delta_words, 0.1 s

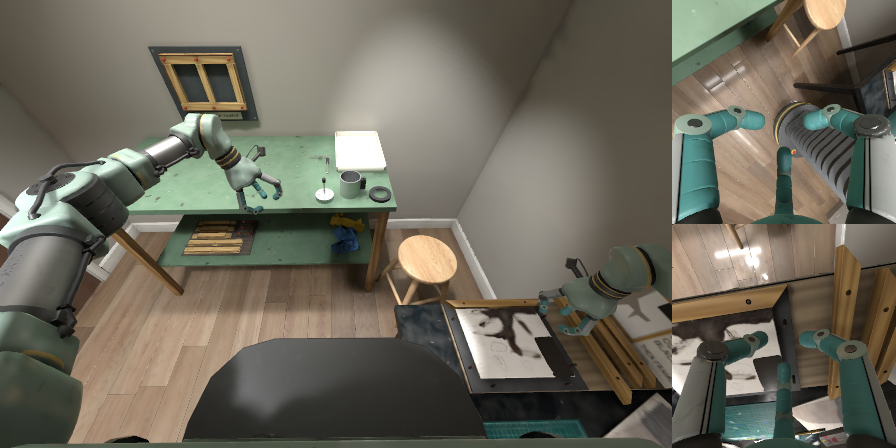R 588 627 245, 0 100 -2, 79 -1 -61, 42, tips 0 -29 147, 25 14 146, -25 14 147. L -202 474 523, 42 91 0, 91 -42 0, 46, tips 0 31 133, 27 -16 133, -27 -15 133. Base. Head 0 47. Camera 1449, 0 74 68, 100 0 0

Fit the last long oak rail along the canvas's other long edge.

R right 58 down 2 near 22 tipaway 1 ccw 24 close 1t500500500i500500500m500501500 L right 0 open 1t500500500i500500500m501500500 B500500500 E500500
